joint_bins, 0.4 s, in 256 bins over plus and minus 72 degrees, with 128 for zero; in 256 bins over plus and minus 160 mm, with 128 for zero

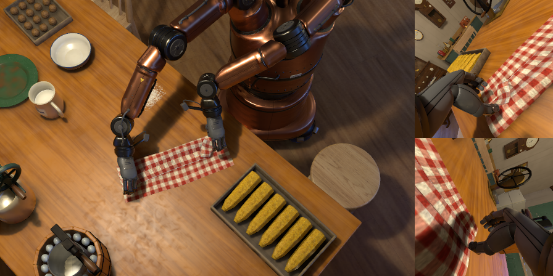R joints 44 64 4 45 -131 -28 68, 625 -566 833, 31 -23 -92, 92 30 24, 44, tips 12 11 104, 17 68 105, 3 68 105, -10 68 102. L joints -37 86 28 59 87 -70 -66, 490 -279 859, 8 -6 -99, -95 -31 -6, 44, tips 12 -11 105, 17 -68 105, 3 -68 105, -11 -68 102. Torso joints 97. Camera 1134 -296 2418, -39 0 -92, 3 100 -1

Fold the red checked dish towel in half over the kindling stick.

135 141 152 117 142 132 100 140 128 128 128 128 128 128 128 128 128 128 128 128 123 134 129 118 129 126 125 140 128 128 128 128 128 128 128 128 128 128 128 128 128
